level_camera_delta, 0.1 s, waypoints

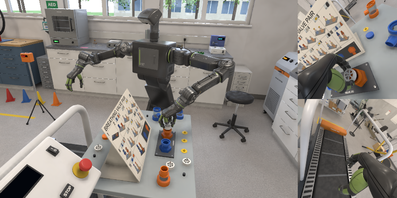R -487 511 1239, 2 100 -3, -62 -1 -78, 64, tips 15 7 124, 24 86 126, 6 86 125, -10 41 66, -22 39 59. L 125 606 942, 2 100 -6, 100 -1 8, 33, tips 15 -23 124, 23 -71 126, 6 -71 125, -10 -43 56, -22 -42 51. Base. Camera 692, 1 43 90, 100 -3 0

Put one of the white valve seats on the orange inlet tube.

R499500500500500499499t500500500i500500500m500500500r500500500l500500500 L499503501498500499485t501480495i499510498m500510497r500500500l500500500 B500500500
